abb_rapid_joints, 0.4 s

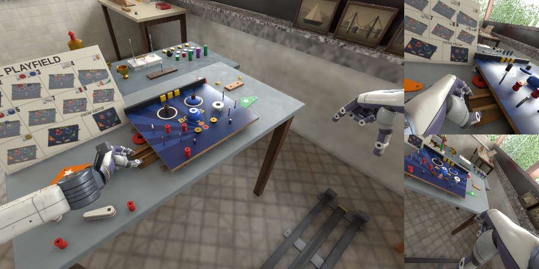R joints -34 70 64 126 84 -87 13, 383 -445 1007, 0 0 -100, 99 10 0, 72, tips 15 -12 123, 15 106 123, 6 43 75, -10 40 66, -21 39 59. L joints 54 50 -80 112 6 -47 134, 592 106 819, 36 -69 -63, -89 -46 0, 22, tips 16 -21 124, 15 -70 125, 6 -45 63, -10 -42 56, -22 -42 51. Torso joints 616. Base. Head -13 44. Camera 130 -18 1331, 70 -16 -70, -22 -98 0
T_ROB_R: MoveAbsJ [-33.9,70.1,64.2,126.1,83.8,-86.5,13.2], vmax, fine, tool0;
T_ROB_R: g_MoveTo 72.1;
T_ROB_R: Set_thumb [14.8,-12.4,122.7];
T_ROB_R: Set_index [14.9,106.1,123.3];
T_ROB_R: Set_middle [5.9,43.3,74.5];
T_ROB_R: Set_ring [-9.8,40.2,66.3];
T_ROB_R: Set_little [-21.1,39.3,59.5];
T_ROB_L: MoveAbsJ [53.8,49.7,-79.6,112.3,6.5,-47.1,134.4], vmax, fine, tool0;
T_ROB_L: g_MoveTo 21.6;
T_ROB_L: Set_thumb [15.8,-20.6,124.2];
T_ROB_L: Set_index [14.7,-69.6,125.1];
T_ROB_L: Set_middle [6.4,-44.8,62.9];
T_ROB_L: Set_ring [-10.0,-42.4,55.9];
T_ROB_L: Set_little [-21.9,-42.0,50.7];
Set_torso [615.8];
Set_base [0.0,0.0,0.0];
Set_head [-12.7,44.0];

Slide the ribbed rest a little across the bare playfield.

T_ROB_R: g_MoveTo 71.8;
T_ROB_R: Set_thumb [14.6,-12.7,123.4];
T_ROB_R: Set_index [15.1,106.5,123.4];
T_ROB_R: Set_middle [5.9,43.3,74.4];
T_ROB_R: Set_ring [-9.7,40.4,66.1];
T_ROB_R: Set_little [-20.5,39.2,59.6];
T_ROB_L: MoveAbsJ [52.9,51.0,-79.7,114.5,6.2,-46.8,134.0], vmax, fine, tool0;
T_ROB_L: g_MoveTo 6.3;
T_ROB_L: Set_thumb [17.3,-43.0,118.6];
T_ROB_L: Set_index [18.2,-47.4,118.3];
T_ROB_L: Set_middle [6.4,-44.4,62.9];
T_ROB_L: Set_ring [-10.5,-41.9,56.5];
T_ROB_L: Set_little [-21.4,-41.6,51.0];
